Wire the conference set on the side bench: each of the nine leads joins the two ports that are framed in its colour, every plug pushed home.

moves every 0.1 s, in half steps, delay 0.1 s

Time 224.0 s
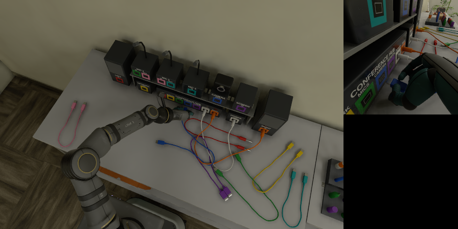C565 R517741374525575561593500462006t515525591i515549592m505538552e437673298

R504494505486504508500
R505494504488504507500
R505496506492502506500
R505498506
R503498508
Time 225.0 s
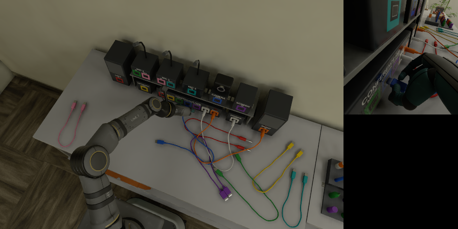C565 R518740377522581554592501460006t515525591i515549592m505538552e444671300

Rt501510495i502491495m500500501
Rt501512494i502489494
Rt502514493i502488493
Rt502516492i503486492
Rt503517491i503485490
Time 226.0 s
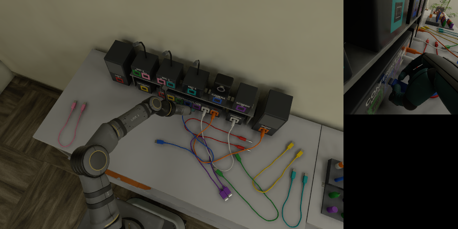C565 R518740378522581554592501460005t515525591i515549592m505538553e444673301

R504500505501512502500
R505500506
R506500508
R506500511
R507500512e499514508
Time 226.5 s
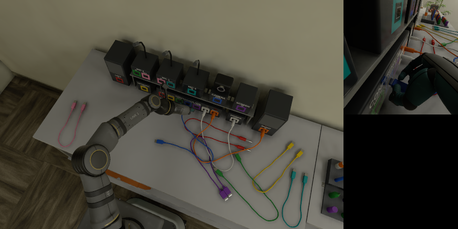C565 R518740378525581553589502455005t515525591i515549592m505538553e444674302

R504502509e496514508
hold
R502500503
hold
hold
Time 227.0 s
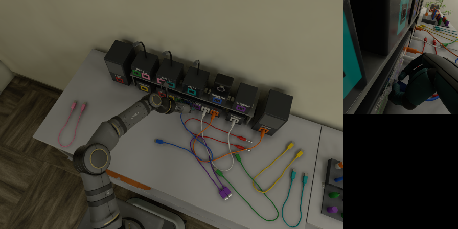C565 R519740380525581553589502455005t516525591i515549592m505538553e444676303

hold
hold
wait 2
R503500500497490500500
R504500499495480496500t501519489i504483488
R504500499494472495500i504482487
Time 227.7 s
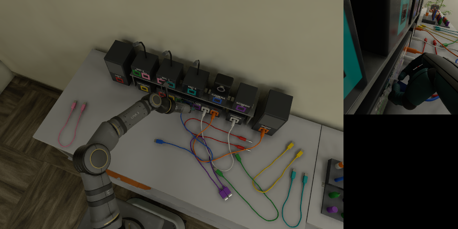C565 R519740380523581553591502458005t516525591i515549592m505538553e444675302

R504498499495472496500t501518490i504484489
R506498501499484506500t500514493i503487492m500500499
R504500502505498514500t500509495i502491495
R502500503505504514500
Rt500511494i502489493e502504503
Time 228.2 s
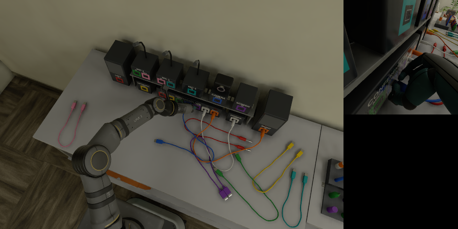C565 R519740379514582555595504469005t516525591i515549592m505538552e446671300

R501500504498496494500t500513493i502488492m500500501
R501500504492492483500t502515492i503486491
R501500504490488477500t502517491i503484489
R501500504490488477500t503519490i503483488
R502500506494492482500t503520489i504482487
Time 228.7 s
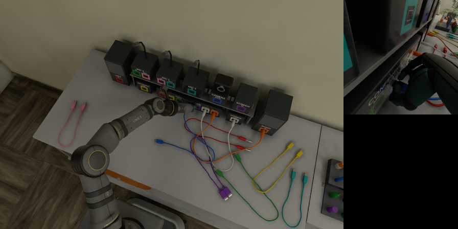C565 R519740380518583553596495474005t514525591i516549592m505538553e441675301

R502500506497498492500
R505500506502504506500
R505500506506508515500
R505502506508506514500
hold
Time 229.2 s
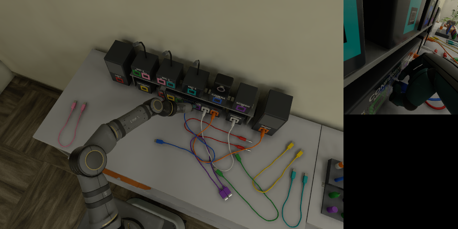C565 R519740380518583553596496473005t514525591i515549592m505538553e442674301

hold
R503502508
hold
hold
R504500505502510503500t504521488i504481486
R502500503505518506500t505522487
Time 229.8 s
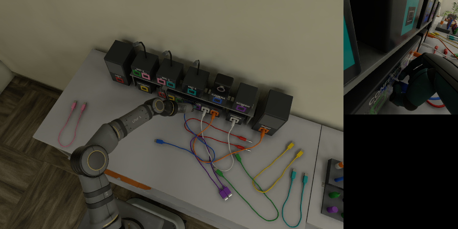C565 R519740380517582554596498472005t514525591i515549592m505538553e443674301

R502500503508520514500i505481485
R502500503509516518500
R504500505506510515500
hold
R502500506498498494500
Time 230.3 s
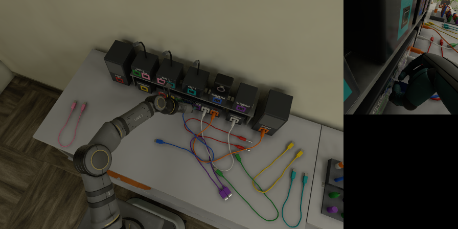C565 R520740380515581556592509462006t515525592i515548591m505538553e445673302

R501500504494492485500t503523485i504482487
R501500504490490477500e478520504
R502500506490488477500
R502500506494492482500
R502500506497496492500i504483489
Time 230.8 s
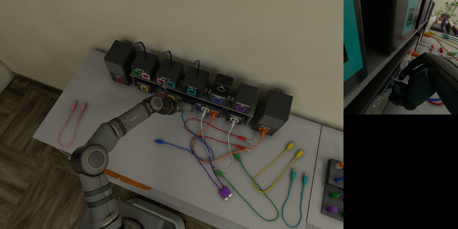C565 R520740381523582553595494468000t516534587i517542587m505538553e441677302

R502500503502504506500t502514492i503486492
R503500500506508515500t501513494i502488494
R504502502506508515500t499500503i500500504m500499510
Rt499502502
Rt499503502i499501502
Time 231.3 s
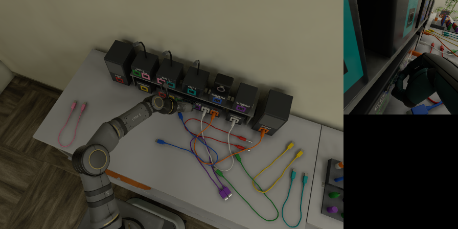C565 R520740381520582554594501465000t515533590i517541590m506536560e444675302

Rt500504498i500497499m500500502
R503500500t502512492i502489493m500500498
R503500500t504519486i504483487
Rt504520486i504482486m500500497
R501500502m500500497
hold
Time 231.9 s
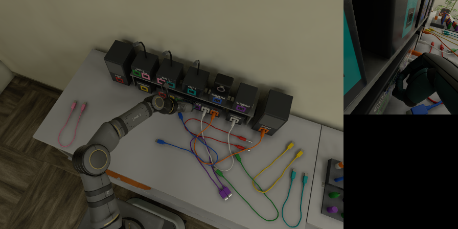C565 R520740380519582554594501465000t514535590i516541591m506537558e444675302

Ri504483485m500500498
Rt503515489i503487489
Rt501502497i500500496m500500502
Rt500489500i499514501m500499503
Rt500485501i498517501m500499503
Rm500500502
Rt500493501i499510502m500501502
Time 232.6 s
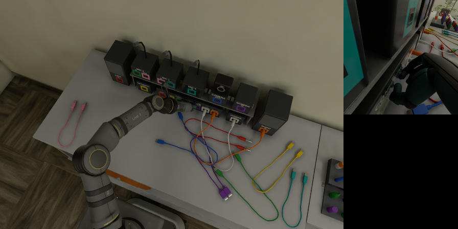C565 R520740381519582554594501465010t514523590i515555591m506536560e444675302

Rt500498500i499505501
Ri500501500
Rt500504498i500495498m500500499
Rt501509497i502490496m500500497
Rt501512496i502487495
Rt500498502i499502502m499500500
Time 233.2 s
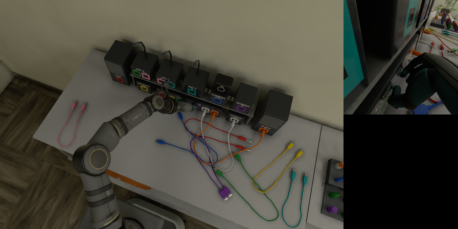C565 R520740381519582554594501465006t514526588i515552589m506537560e444675302

Rm500500502
Rm500500502
Rt500496501i499504501m500500502
Rt500497500
R500500497i500502500
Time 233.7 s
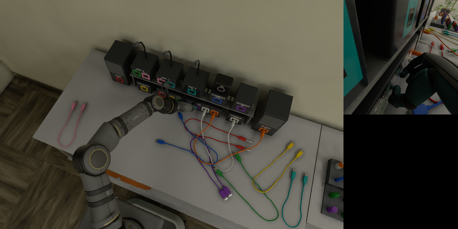C565 R520740381519582554594501465011t514523591i514556591m505537562e444675302

R500500493
R498500491t501500500
Rt500501500i500499500
hold
hold
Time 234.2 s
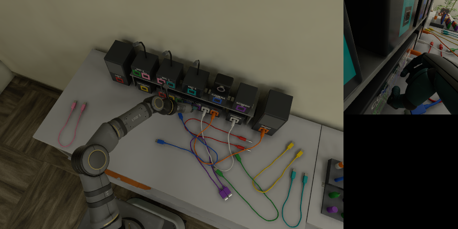C565 R519740380519582554594501465013t514522590i514557591m505537562e443675301

R498496494t500499500i500501500
R496492485500498500500t500497500i500503500
R490488473502492499500t499495500i499505500
R489488461503484498500
R485492456508476497500
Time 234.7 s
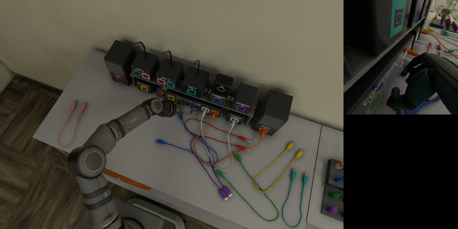C565 R518738376518581556595501469018t514518590i514561592m505537562e440671298

R486496458509470498500t500499500
R486500461509466498500
R487500462509466498500
R486500461509466498500
R486500461510466500500
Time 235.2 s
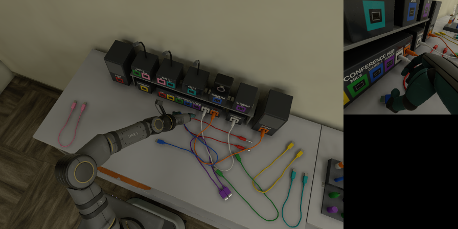C565 R514738367504577564600500494020t514517590i514562592m505537562e439662290

R486502461510466500500
R487502462510464500500
R487500462510464500500e535468474
R488500464508466501500
R491500474507478502500
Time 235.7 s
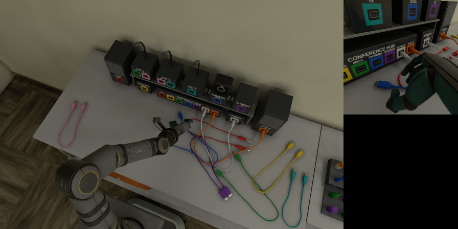C565 R510738358486572568598499521020t514517590i514562592m505537562e445654283

hold
hold
hold
hold
R505506516500496500500t500501500i500499500
R509514536500494500500t500503499i500497499m500500499
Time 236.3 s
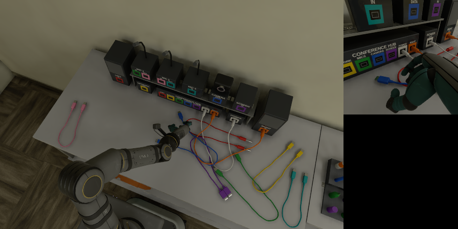C565 R509738358482570569597500526019t514517590i514562592m505537562e447653283

R515526556500490500500t500502500i500498500m500500501
R517534567500488500500t500502500i500498500m500500501e509550563
R515540554t501505499i501495498m500500498e497558562
R508540534500494500500t500499500i500499500m500500499e485556551
R502532513t500503499i500496499m500500499e485540531
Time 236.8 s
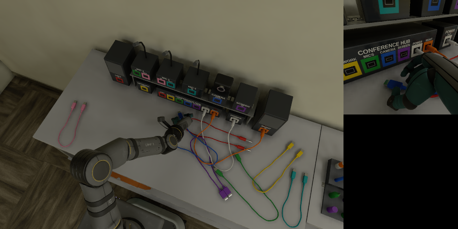C565 R511745369477571567595500532013t514521590i514557590m505537561e449663295

R502520503t500499501i500502501m500500501e490524517
hold
R502504499m500500502
hold
hold
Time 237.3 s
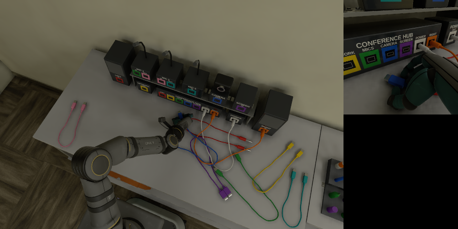C565 R512748370477570567594500533014t514520591i514559591m505536561e447666297

Rt501503500i500498501
Rt501505500i500496501
Ri500495500
Rt500503500i500495500
Ri501495500m500500501
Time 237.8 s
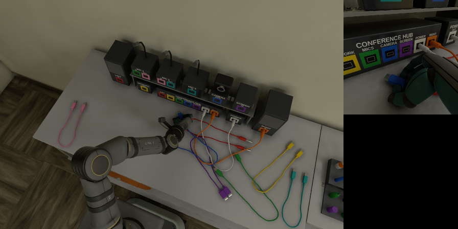C565 R512748370477571567594500533008t515525591i515554592m505536561e447666297

Rt500501500i501495500
Rt500497500i501495500
Rt500500499i500498499
Rt500505498i501494497m500500499
Rt500510496i501492495m500500497
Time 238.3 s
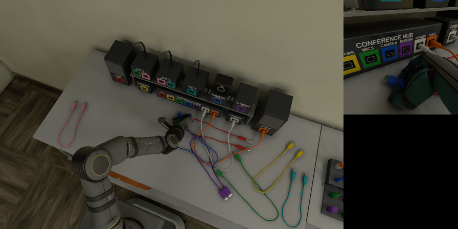C565 R512748370477571567594500533006t515524590i515550592m505536561e447666297

Rt501510496i502491495
Rt501510496m500500497
Ri502491495m500500497
hold
Ri501490495m500500497
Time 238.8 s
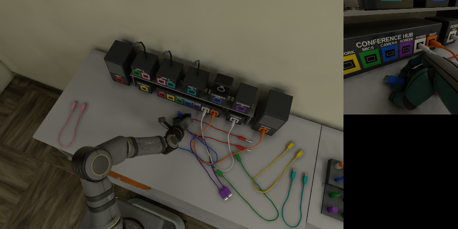C565 R512748370477571567594500533005t515526590i516550592m505537557e447666297

Rt500507497i500493496
Rt500504498i499495498m500500498
R501498502t501506498i500494497m500500498
R501492502t501508497i502492496m500501498
R500482500t501509497
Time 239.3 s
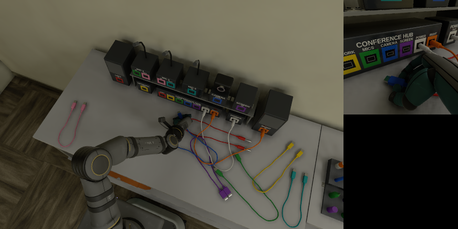C565 R512748370477571567594500533005t515525591i516550592m505537554e447666297

R499466496500504500500i501491495
R500456493498510501500
R500458490498526501500
R502470489497542500500
R502486493497558500500
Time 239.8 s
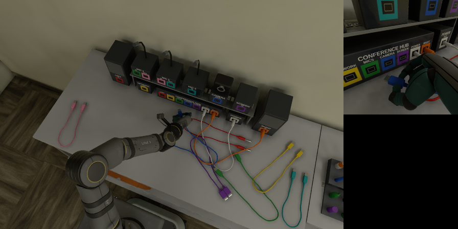C565 R512740368486571569598500520006t515525591i515550592m505538553e444661291

R506498501497566500500t501510496m500500499
R509504508497570500500t501512495i502489494
R510508513497566500500t501513494i503487493
R512510519497554500500t501515492i503486491
R514510525497538500500t502516491i504484490
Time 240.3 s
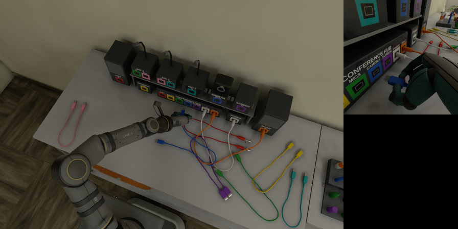C565 R514741370520573566596500471005t515526591i515550592m505538552e431673295

R514508525498520501500t501512494i502488493
R510504520t501508496i502491495
R507502510
hold
hold
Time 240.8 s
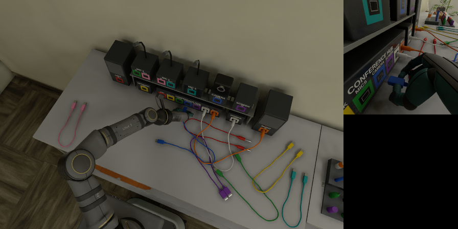C565 R516742373525573563593500463005t514526590i516550592m505538552e433677298

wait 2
R502498503500504500500e507498502
R502498506498510501500
R503498508498512501500
R502498506500512503500
R504500505
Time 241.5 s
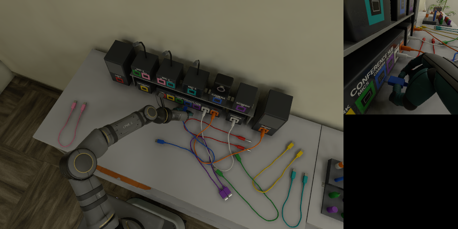C565 R517742374528574561591500458005t514526590i516550592m505538552e434677299

R503500508500504500500
R506500508
R504498509
R505498506
R505500506
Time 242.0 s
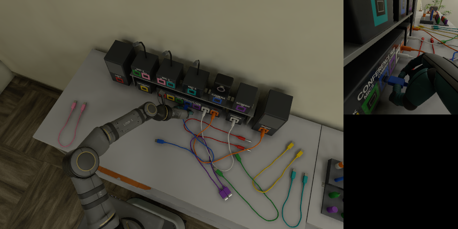C565 R517742376530574560589500455005t514526590i516550592m505538552e435678300

Rt502509496i501490494
Rt503511495i502489493
Rt503513494i503487492
Rt503515494i503486491
Rt502516493i502484490
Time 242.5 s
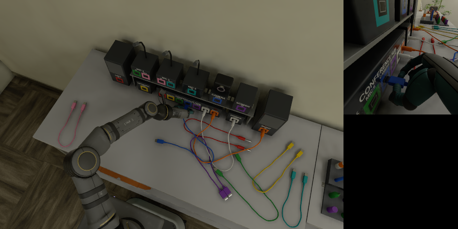C565 R518742376530574560589501455005t515526590i515550592m505538552e435679301

Rt503518491i504483489
hold
R502500503500498500500
R502500503502496499500
R504500505
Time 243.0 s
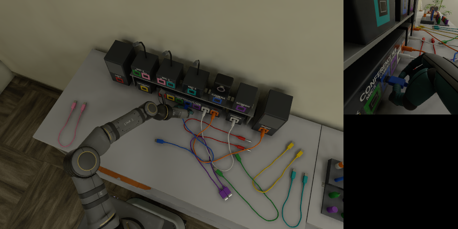C565 R518742377529574561590500456005t515526591i515550592m505538552e435679301

R504500509
R506500511
R504500512
R505500514
R505500514
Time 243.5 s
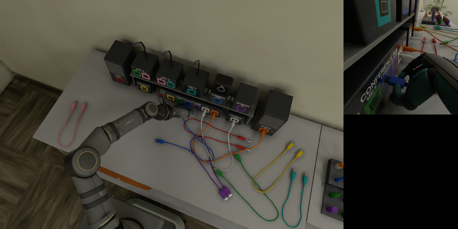C565 R518742377529573561590500457005t514526590i515550592m505538552e436679301

hold
R503500510
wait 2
R502500506
R501500502t503513494i503486492
Rt501505499i501495498
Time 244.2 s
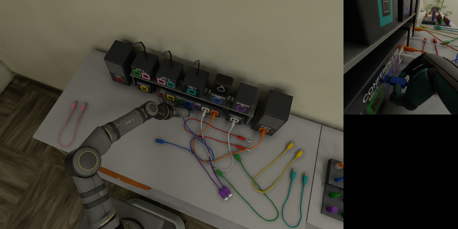C565 R518742378529573561590500457005t514526590i515550592m505538552e436679301

Rt500499500i500501500
hold
Rt500497500i500502500
Rt500497500i500502500
Rt499495500i499506499m500500502
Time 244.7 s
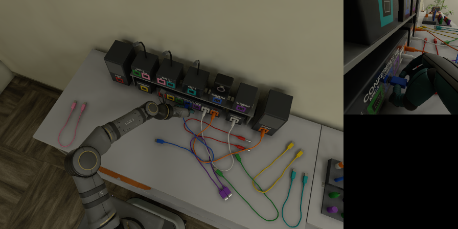C565 R518742378529573561590500457009t514523590i515552592m505538552e436679301

Rt500498500i499506499m500499505
Rt501500500m500498506
Ri500501500m500499506
Rm500500505
Ri500499500
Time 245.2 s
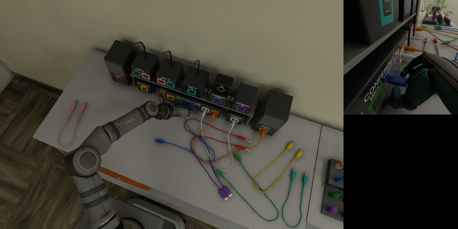C565 R518742378529573561590500457012t514522590i514558592m505536560e436679301

Rm500501502
hold
Rm500500501
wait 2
R500500493502498499500
R498500487502496499500
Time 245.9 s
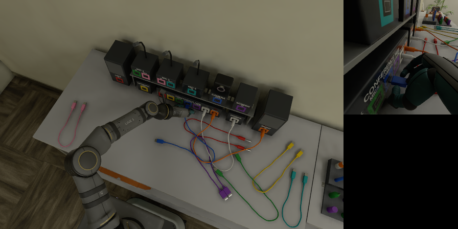C565 R518742378529573562590500457012t515522590i514557592m505536562e435679301

R495500484503494498500
R495500484504494499500
R494500482504494499500
R497500482504494499500
R496500488
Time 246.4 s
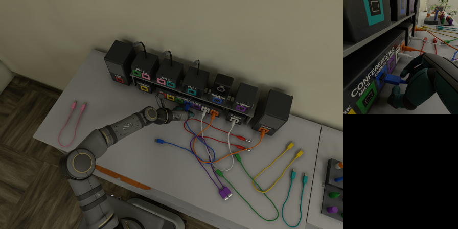C565 R517742374527571565592500461012t515522590i514557592m505536562e432678298

hold
hold
Rt500502500i500497500
R503500500t500505500i501495500
Ri501495500
Ri501495500
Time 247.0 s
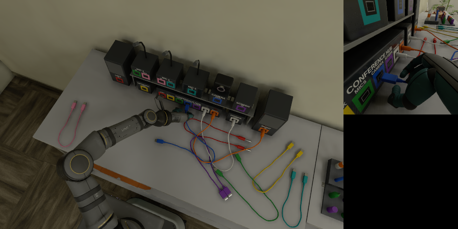C565 R516742373527571566593500462008t515525590i515554592m505536562e431678298

Ri500495500
Rt500501500i500495500
Rt500502500i500500499
Rt500502500i500501499
Rt500503500i500502500
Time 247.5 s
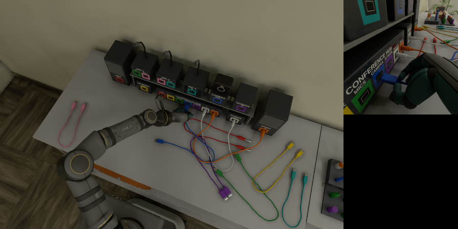C565 R516742373527571566593500462002t515528590i515549592m505536562e431678298

Rt500504500
Rt500504500
Rt500504500
Rt500499500i500499500
Rt501503498i501495498m500500499
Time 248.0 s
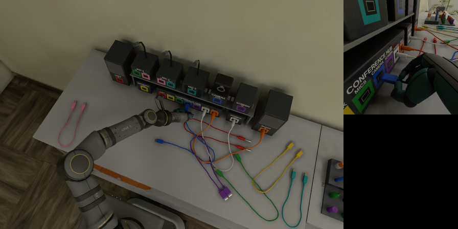C565 R516742373527571566593500462000t515532591i515551592m505536562e431678298

Rt501507495i501490495m500500497
Rt501511494i502489494
Rm500500497
Ri502489494m500500497
Rt501512493
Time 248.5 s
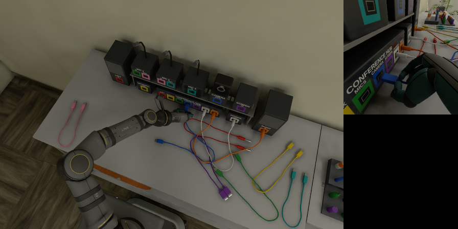C565 R516742373527570566593500462000t515531591i515550592m505537557e431678298

Rm500500497
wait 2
R501500504m500500498
R500500510500500500500
R500500513
R502500516m500501499
R504500519
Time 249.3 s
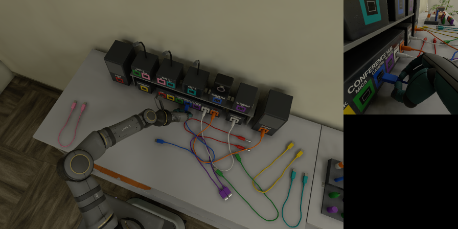C565 R516742374527571566592500462000t514531591i515550592m505537554e431678298

R504502522
R505502524
R505504524
hold
hold
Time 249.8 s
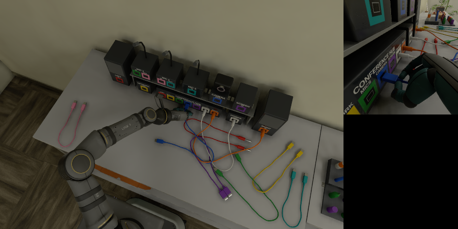C565 R516742375527570566592500461000t514531590i515550591m505538553e432679299

hold
R506504521
R507504522
R506504525
R507504527
hold
